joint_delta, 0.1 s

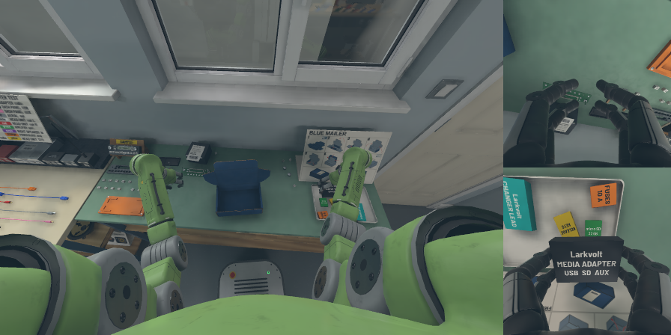R joints 31 -6 55 47 39 -117 -78, 459 -428 102, 0 -1 -100, 6 100 -1, 93, tips 18 -55 147, 18 54 147, -18 53 147, -18 -55 147. L joints 20 -11 47 72 40 -113 -63, 518 345 142, 26 4 -97, -17 99 0, 26, tips 18 21 147, 18 -21 147, -18 -21 147, -18 21 146. Torso joints 823. Base. Camera 104 -5 858, 56 -4 -83, -6 -100 0

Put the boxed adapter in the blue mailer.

R423408558544514482581485t500514500i500478500m500477499r500525500 L501500500500501500499501i500500500m500500500r500500500 B500500500
